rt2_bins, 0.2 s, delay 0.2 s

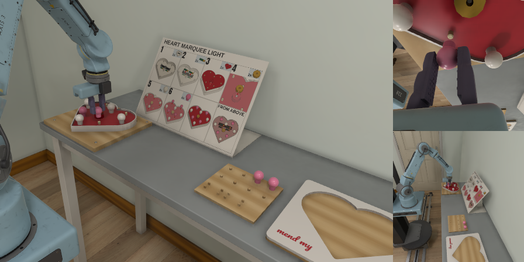R 494 203 884, 0 -1 -100, 100 -2 0, 24. Base. Camera -73 -570 1303, 73 50 -47, 60 -80 6

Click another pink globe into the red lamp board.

0 128 128 120 128 128 128 255 128 128 128
